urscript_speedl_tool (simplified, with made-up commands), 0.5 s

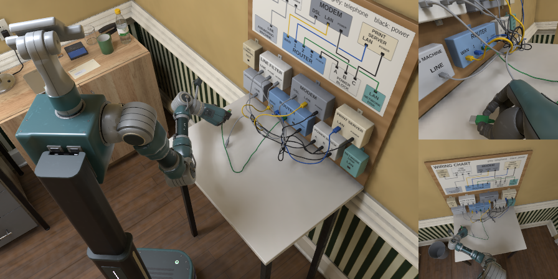R -12 1179 1142, 46 71 54, 78 -3 -63, 3, tips 16 33 125, 16 57 126, 7 45 63, -10 43 56, -22 42 51. Base. Camera 1248, -6 76 65, 100 8 0

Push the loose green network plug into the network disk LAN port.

speedl(in_tool([-0.006, -0.002, -0.011, 0.00, 0.00, 0.00]), a=5)
rq_move(255)
set_thumb([-0.003, -0.023, 0.009])
set_index([-0.004, 0.021, 0.010])
set_middle([0.000, 0.000, 0.000])
set_ring([0.000, 0.000, 0.000])
set_little([0.000, 0.000, 0.000])
set_base([0.000, 0.000, 0.000])
